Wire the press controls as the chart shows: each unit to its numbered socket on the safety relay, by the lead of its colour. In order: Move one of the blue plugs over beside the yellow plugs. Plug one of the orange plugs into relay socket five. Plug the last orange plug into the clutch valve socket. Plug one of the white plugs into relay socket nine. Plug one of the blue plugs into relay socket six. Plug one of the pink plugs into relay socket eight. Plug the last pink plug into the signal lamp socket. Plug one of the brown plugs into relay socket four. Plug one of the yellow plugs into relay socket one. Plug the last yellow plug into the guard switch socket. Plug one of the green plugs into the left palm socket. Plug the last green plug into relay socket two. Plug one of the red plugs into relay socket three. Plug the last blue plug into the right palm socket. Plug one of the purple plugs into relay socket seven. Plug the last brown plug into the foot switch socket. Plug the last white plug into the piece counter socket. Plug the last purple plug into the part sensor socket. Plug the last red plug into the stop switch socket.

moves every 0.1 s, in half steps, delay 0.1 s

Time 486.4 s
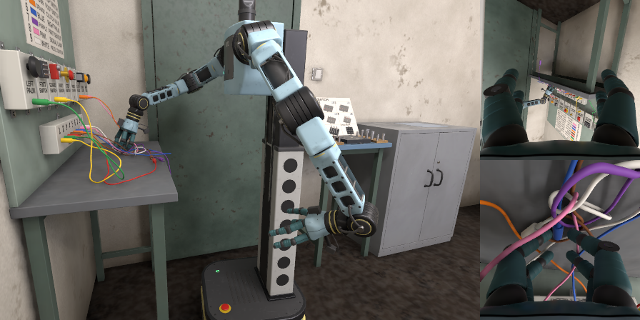C513 R371560556467591474562500422020t519482631i519518631m481517631r481482631e441485622 L537591438424539552448513415112t519566631i519434631m481434631r481566631e539506421

R506506505i500501501
Rm500502501
Rm500503501
hold
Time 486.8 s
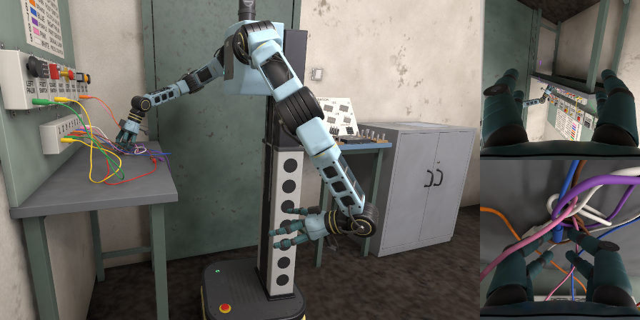C513 R372561557465590473562500422020t519482631i519518631m481516631r481482631e442486623 L537591438424539552448513415112t519566631i519434631m481434631r481566631e539506421

Rm500504500
hold
hold
hold
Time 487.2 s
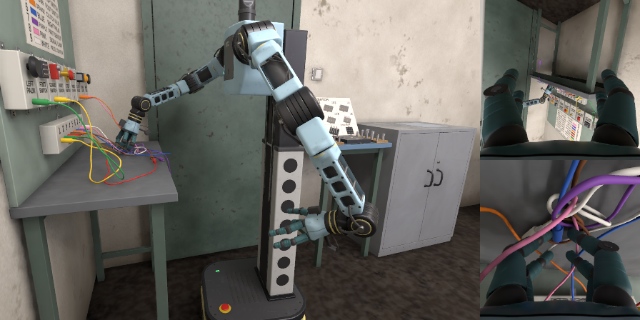C513 R372561557465590473562500422020t519482631i519518631m481517631r481482631e442486623 L537591438424539552448513415112t519566631i519434631m481434631r481566631e539506421

Rm500504501
hold
hold
Rt499501499
